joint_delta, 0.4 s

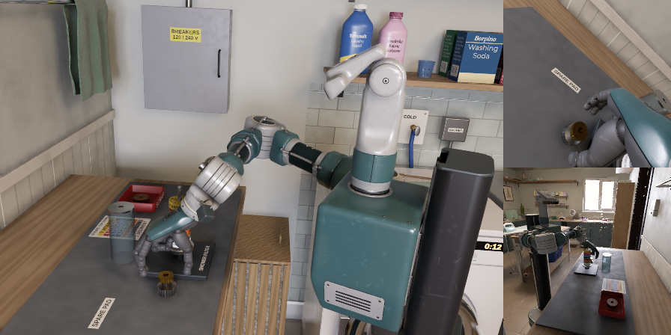R joints 99 16 -89 121 63 -80 80, 411 136 66, -1 1 -100, 88 48 0, 72, tips 15 4 124, 24 91 126, 6 91 125, -10 40 66, -21 39 59. Torso joints 592. Base. Camera -74 754 580, 41 -84 -34, -89 -45 5

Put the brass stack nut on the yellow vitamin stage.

R486499488503479505506478t500511500i500489500m500488500r500500500l500500500 B500500500
